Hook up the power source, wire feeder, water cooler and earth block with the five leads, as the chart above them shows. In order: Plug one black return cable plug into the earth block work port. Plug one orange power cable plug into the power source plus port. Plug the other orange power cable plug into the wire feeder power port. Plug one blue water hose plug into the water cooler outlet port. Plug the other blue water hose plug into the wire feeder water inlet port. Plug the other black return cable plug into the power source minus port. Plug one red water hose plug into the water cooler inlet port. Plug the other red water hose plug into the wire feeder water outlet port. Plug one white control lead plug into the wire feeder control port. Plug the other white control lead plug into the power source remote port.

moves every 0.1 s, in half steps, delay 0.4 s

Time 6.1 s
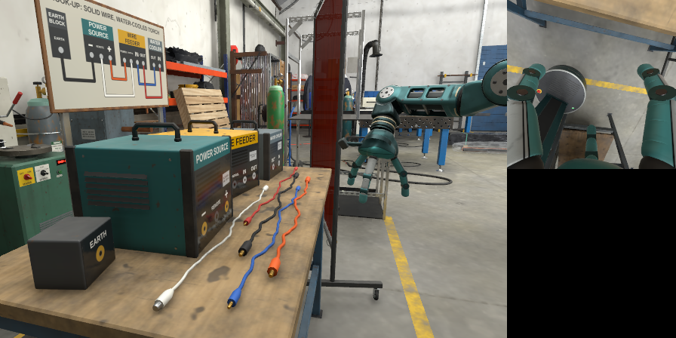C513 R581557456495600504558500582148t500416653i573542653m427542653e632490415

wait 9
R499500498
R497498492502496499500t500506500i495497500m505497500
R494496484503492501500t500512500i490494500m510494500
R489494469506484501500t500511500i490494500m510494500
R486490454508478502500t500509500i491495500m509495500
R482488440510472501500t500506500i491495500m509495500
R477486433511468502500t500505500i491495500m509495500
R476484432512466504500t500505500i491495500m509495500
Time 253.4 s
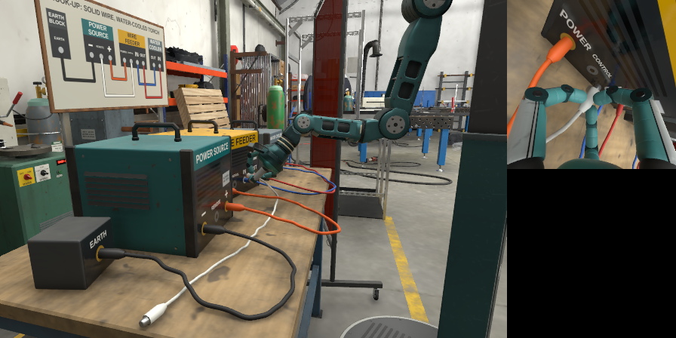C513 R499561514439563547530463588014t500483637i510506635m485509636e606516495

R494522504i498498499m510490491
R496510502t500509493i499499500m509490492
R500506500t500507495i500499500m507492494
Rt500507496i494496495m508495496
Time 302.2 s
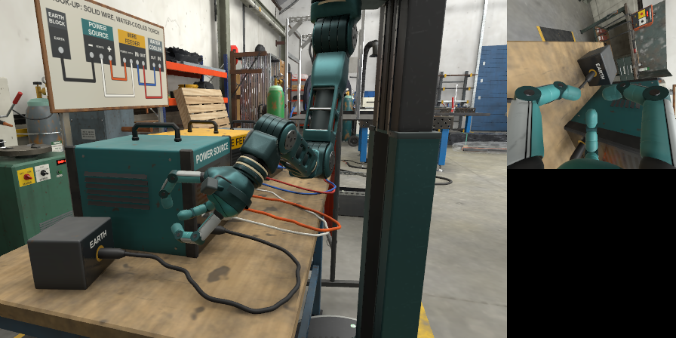C513 R464549388412546508479445581036t500474637i523513637m477513637e541536452

done
